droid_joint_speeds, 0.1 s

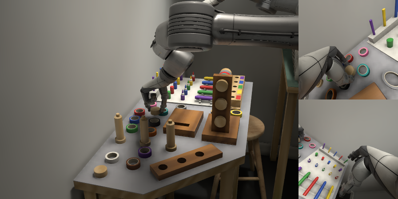R joints 50 74 -20 118 -110 92 -133, 547 -293 245, 0 0 -100, 100 0 0, 104, tips 9 -10 133, 25 112 135, 7 113 135, -11 113 131. L joints 91 41 -98 93 -123 55 -98, 656 50 32, -1 0 -100, -100 9 1, 19, tips 15 -26 134, 17 -74 136, 7 -48 67, -11 -47 60. Torso joints 660. Base. Camera 317 1044 558, 31 -85 -42, -95 -32 -5

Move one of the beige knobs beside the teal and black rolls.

[0.00, 0.00, 0.00, 0.00, 0.00, 0.00, 0.00, 0.00, 0.000, 0.000, 0.000, 0.000, 0.000, 0.000, 0.000, 0.000, 0.000, 0.000, 0.000, 0.000, -0.08, -0.04, -0.02, -0.06, -0.08, -0.05, 0.02, 0.96, 0.000, 0.000, 0.000, 0.000, 0.000, 0.000, 0.000, 0.000, 0.000, 0.000, 0.000, 0.000, 0.000, 0.000, 0.000, 0.00]
